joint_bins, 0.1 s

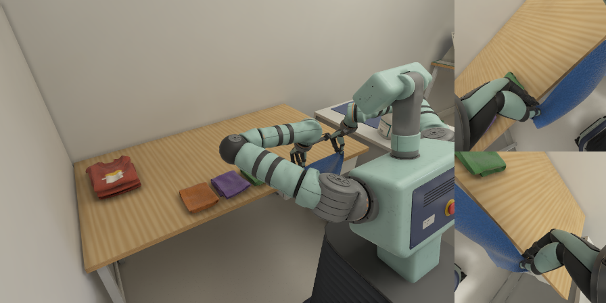R joints 90 71 -59 137 117 -116 123, 415 -164 881, -30 -7 -95, 95 0 -31, 0, tips 13 29 105, 18 40 105, 4 39 106. L joints 104 54 -72 131 112 -107 136, 413 52 881, -30 -7 -95, -95 -1 30, 0, tips 14 -31 105, 18 -43 106, 4 -41 104. Torso joints 131. Base. Camera -200 691 1523, 74 -38 -55, -48 -88 -4

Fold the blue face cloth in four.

116 123 130 125 118 127 126 0 128 128 128 128 128 128 128 128 128 117 124 129 126 119 126 127 0 128 128 128 128 128 128 128 128 128 128 128 128 128
